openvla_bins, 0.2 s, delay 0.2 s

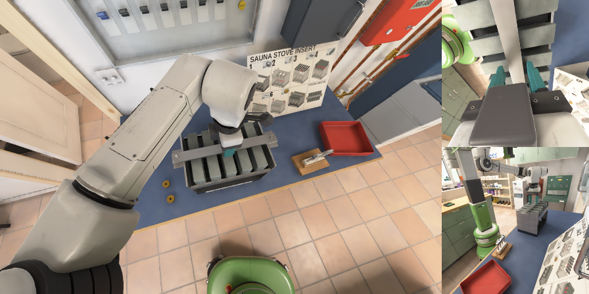R 16 -6 452, -1 41 91, -23 -89 39, 48. Camera 650, 0 -41 -91

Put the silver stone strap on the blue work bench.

128 129 130 128 128 128 130
